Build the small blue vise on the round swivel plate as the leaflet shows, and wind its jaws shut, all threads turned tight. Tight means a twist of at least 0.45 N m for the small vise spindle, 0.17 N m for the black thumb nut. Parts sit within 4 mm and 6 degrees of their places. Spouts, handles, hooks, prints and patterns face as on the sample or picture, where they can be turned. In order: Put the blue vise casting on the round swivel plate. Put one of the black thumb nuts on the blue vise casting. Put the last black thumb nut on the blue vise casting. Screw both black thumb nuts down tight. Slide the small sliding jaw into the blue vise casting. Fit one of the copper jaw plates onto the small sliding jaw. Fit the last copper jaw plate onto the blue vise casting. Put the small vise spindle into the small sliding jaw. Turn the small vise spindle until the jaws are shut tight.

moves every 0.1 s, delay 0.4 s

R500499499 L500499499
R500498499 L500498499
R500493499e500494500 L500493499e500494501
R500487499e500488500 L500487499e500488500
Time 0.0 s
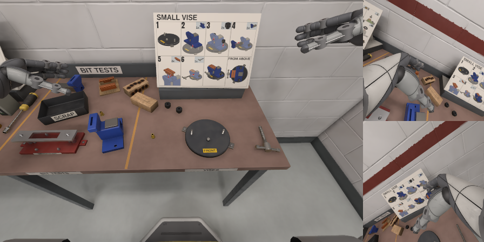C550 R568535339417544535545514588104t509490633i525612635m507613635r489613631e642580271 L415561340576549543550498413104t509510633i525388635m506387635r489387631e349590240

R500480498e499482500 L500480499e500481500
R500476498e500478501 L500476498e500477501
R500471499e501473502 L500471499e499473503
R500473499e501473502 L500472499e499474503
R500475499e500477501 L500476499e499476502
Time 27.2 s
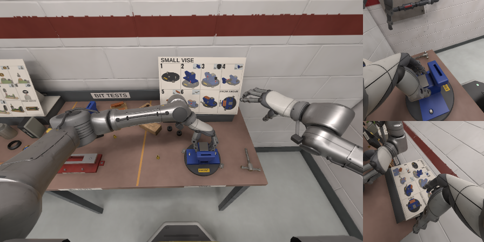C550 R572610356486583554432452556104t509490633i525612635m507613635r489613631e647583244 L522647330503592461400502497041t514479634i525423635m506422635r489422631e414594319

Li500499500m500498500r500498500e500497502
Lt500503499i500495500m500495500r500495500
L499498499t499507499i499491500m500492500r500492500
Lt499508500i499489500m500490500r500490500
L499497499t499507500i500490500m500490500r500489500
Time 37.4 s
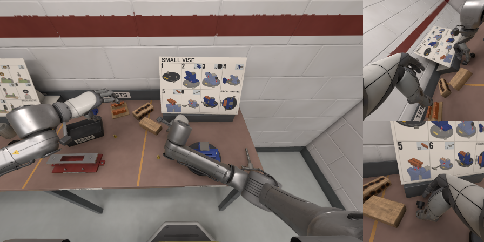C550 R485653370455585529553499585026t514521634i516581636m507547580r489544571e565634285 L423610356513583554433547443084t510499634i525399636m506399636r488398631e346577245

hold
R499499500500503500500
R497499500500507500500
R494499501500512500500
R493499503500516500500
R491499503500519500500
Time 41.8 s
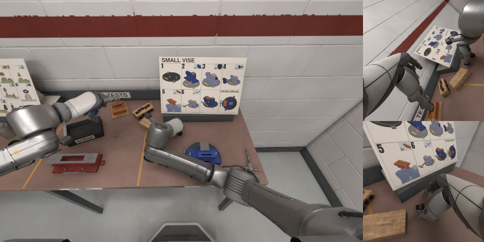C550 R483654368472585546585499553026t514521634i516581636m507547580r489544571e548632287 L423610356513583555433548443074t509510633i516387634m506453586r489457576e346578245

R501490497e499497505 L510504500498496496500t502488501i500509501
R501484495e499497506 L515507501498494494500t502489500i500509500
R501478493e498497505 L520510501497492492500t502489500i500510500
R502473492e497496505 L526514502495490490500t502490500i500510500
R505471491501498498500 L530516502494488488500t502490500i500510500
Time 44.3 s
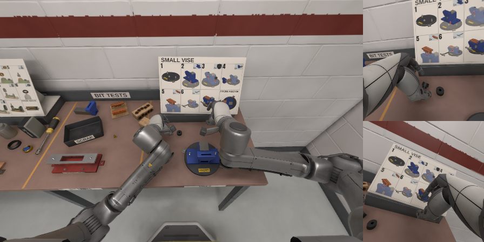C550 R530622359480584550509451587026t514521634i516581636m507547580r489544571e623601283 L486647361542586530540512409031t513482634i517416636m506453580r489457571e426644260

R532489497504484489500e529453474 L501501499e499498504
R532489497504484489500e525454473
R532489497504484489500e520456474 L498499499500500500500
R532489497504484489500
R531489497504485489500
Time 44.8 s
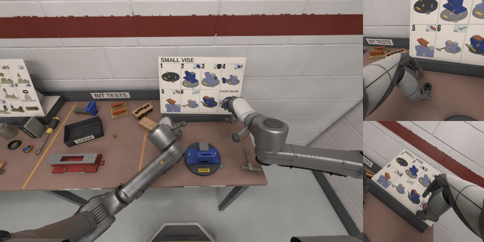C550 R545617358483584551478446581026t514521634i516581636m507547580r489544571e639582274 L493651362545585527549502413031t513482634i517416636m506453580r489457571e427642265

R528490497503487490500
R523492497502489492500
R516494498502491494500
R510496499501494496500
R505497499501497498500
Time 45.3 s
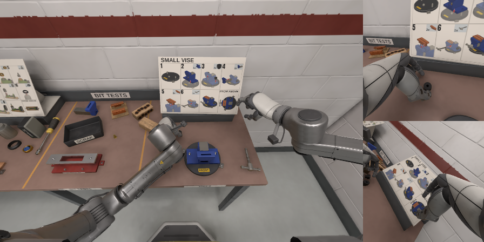C550 R564611357486583553444449565026t514521634i516581636m507547580r489544571e649558258 L492651362545585527549501413031t513482634i517416636m506453580r489457571e426642265

hold
hold
hold
hold
hold
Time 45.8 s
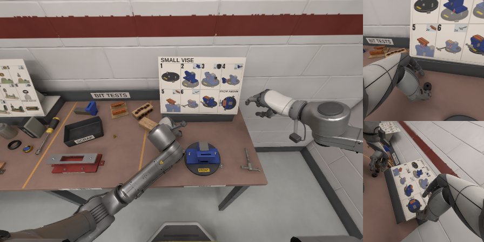C550 R571609356487583554433453557026t514521634i516581636m507547580r489544571e650556254 L492651362545585527549501413031t513482634i517416636m506453580r489457571e426642265

R498499499 L498499500
R497499499
hold
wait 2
L499502499t500498500i499503500e496498503
L500506500t501496500i500505500e492497505
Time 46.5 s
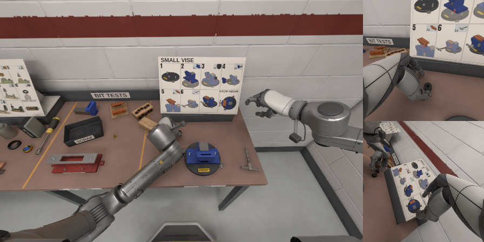C550 R570609356487583554433453557026t514521634i516581636m507547580r489544571e650556254 L492651362545585527549501413031t513482634i517416636m506453580r489457571e426642266

L501512501i500505500e490496507
L503516501t501496500i500505500e493498504
L503516502t501497500
L503514501t500498500i500504500
L502510500t500489498i501512497m500499498r500500498
L501506500t500499500i499500500m500499501r500500501
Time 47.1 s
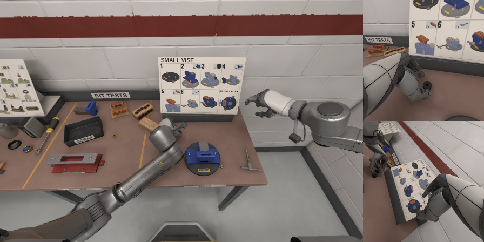C550 R570610356487583554433453557026t514521634i516581636m507547580r489544571e650556254 L493656363545585527549501413025t514478634i516421636m506454580r489457571e423641267

Lr500500501
Li499494501r500500501
hold
hold
Lt500497500i500504500
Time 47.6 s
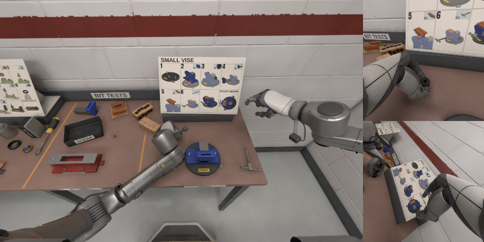C550 R570609356487583554433453557026t514521634i516581636m507547580r489544571e650556254 L494661364545585527549501413019t515474634i516425635m506453580r489457572e424642266

Lt501495500i500505500
Li500505500
Lt501496500i500505500
Lt501497500i500505500
Lt500497500i500505500
Li500504499
Lt500491498i501510497m500500497r500500497
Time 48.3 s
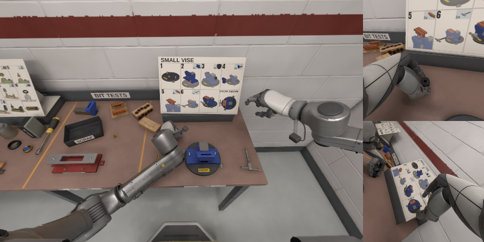C550 R570609356487583554433453557026t514521634i516581636m507547580r489544571e650556254 L494661364545585527549501413015t515471634i516428635m506453580r489457572e424642266

Lt501484495i502515495
Lt501483495i502515495m500500496r500500497
Lt502482495i503516495m500500497r500500497
Lt501483495i503517495m500500497r500500497
Lt501483495m500500497r500500497
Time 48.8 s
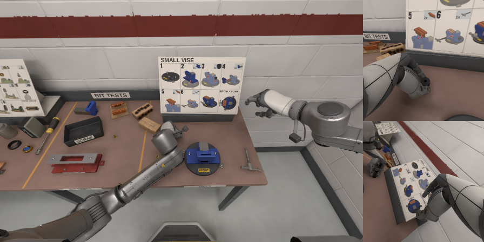C550 R570609356487583554433453557026t514521634i516581636m507547580r489544571e650556254 L494661364545585527549501413012t515470634i516431635m506453580r489457571e424642266

Lt501483495m500500497r500499497
Lt501483495m500500497r500499497
R497500499t500502500i500497500 L499498499t501483495m500500497r500499497
R493502500499499499500 L499496499t501483495m500500497r500499497
R485505502497498499500 L499492499t501483495m500500497
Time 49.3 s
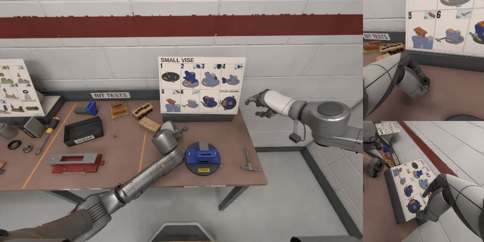C550 R570609356487583554433453557026t514521634i516581636m507547580r489544571e650556254 L494661364545585527549501413011t515469634i517431635m507452574r489456565e424642266

R477508503495498498500 L499487499t501483495m500499497r500499499
R467512505493497497500 L498483495t501483495r500499499
R458516507492496497500 L495479489t501483495e495499501
R452519508491495497500 L492478480500501500500t501483495e490500495
R449521507490495496500 L488479471500502500500t501483495e487502488
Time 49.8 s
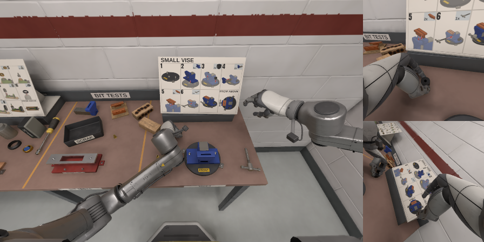C550 R566611357486585551431455557023t514523634i516578636m507547580r489544571e649554261 L494659364545585527549501413011t515469634i517431636m507452569r489455561e424641267

R448521508489494496500 L485481462500502500500t501483495e484504479
R448521508489494497500 L481483455500503500500t501483495e480504472
R448521509489495497500 L480485450500503500500t502483495e478503467
R448522508490495497500 L480486449500503500500t502483495e478502466
R448521508490494498500 L482487454500503500500t502483495e480501469
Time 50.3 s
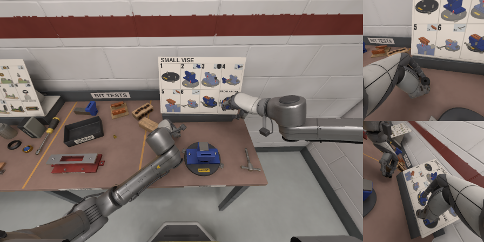C550 R547621360487592538426466557023t514523634i516578636m507547580r489544571e640552282 L491650356545585526548501412011t515469634i517431636m507451568r489454560e421642264

R448521509490494498500 L485490461t502483495e483499474
R448521509489494498500 L489493471499502500500t502483495
R448522509489494498500 L493495481t502483495
R449522509490494499500 L496497489t502483495
R451521509491495499500 Lt502483495
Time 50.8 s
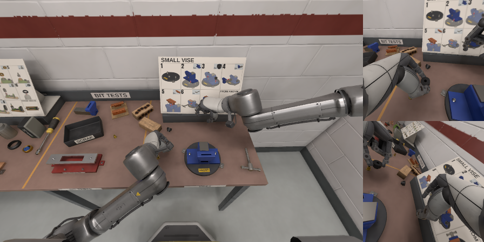C550 R518634365489598516418482554023t514523634i516578636m507547580r489544571e614550314 L481641331547585525544502410011t515469634i517431636m507451568r489454560e409643245

R456519508492495499500 Lt502483495
R463515506493496500500 Lt502483495
R472510504495497500500 Lt502483495
R482506502497498500500 Lt502483495
R491503501498499500500 Lt502483495
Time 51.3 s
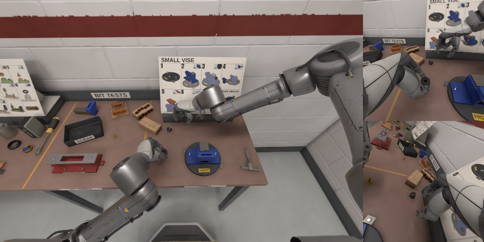C550 R492646369491600496412494547023t514523634i516578636m507547580r489544571e582547331 L479640324547585523543501410011t515469634i517431636m507451568r489454560e407643241

Lt502483495
Lt502483495
Lt502483495
Lt502483495
Lt502483495
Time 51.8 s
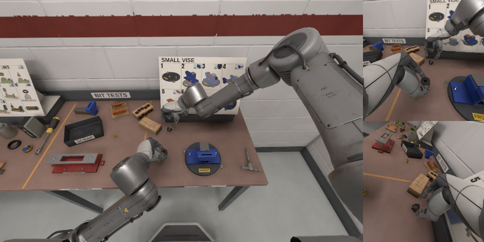C550 R482651371492599488410498544023t514523634i516578636m507547580r489544571e568545333 L479640324547585523543501410011t515469634i517431636m507451568r489454560e407643241

Lt502483495
R501500498 L501499499t502483495
R502500498
hold
L501499499
R500499499
